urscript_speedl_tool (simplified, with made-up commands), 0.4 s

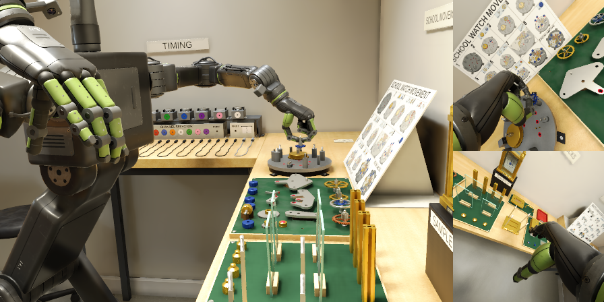R -178 90 472, 0 100 0, 93 0 -36, 96, tips 15 -12 123, 21 106 124, 4 106 125, -13 107 122, -28 104 102. L 206 254 1212, 5 100 0, -93 5 37, 0, tips 18 -36 106, 19 -55 108, 7 -45 62, -10 -43 56, -22 -41 51. Base. Camera 344, -1 21 98, 100 5 0

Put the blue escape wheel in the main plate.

right: speedl(in_tool([0.001, -0.001, -0.001, 0.00, 0.00, 0.00]), a=5)
right: rq_move(0)
right: set_thumb([0.000, 0.000, 0.000])
right: set_index([0.000, 0.000, 0.000])
right: set_middle([0.000, 0.000, 0.000])
right: set_ring([0.000, 0.000, 0.000])
right: set_little([0.000, 0.000, 0.000])
left: speedl(in_tool([-0.087, 0.026, 0.098, 0.00, -0.01, -0.05]), a=5)
left: rq_move(254)
left: set_thumb([0.000, 0.000, 0.000])
left: set_index([0.000, 0.000, 0.000])
left: set_middle([0.000, 0.000, 0.000])
left: set_ring([0.000, 0.000, 0.000])
left: set_little([0.000, 0.000, 0.000])
set_base([0.000, 0.000, 0.000])
